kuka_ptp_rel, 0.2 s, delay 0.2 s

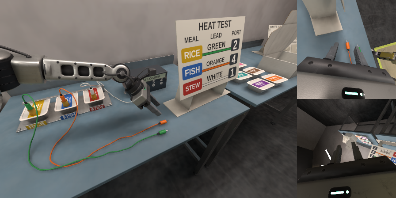R joints -54 35 136 135 -77 94 143, 123 -503 342, 81 -40 -42, 3 75 -66, 32. L joints 97 49 -108 100 -65 40 -33, 492 99 82, 19 -62 -76, -95 -31 2, 49. Torso joints 416. Base. Head 17 38. Camera 123 25 422, 75 23 -61, 29 -96 0

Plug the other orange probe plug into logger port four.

L: PTP_REL {A1 -0.20, A2 0.18, A3 -0.01, A4 0.26, A5 -0.12, A6 -0.16, A7 -0.39}
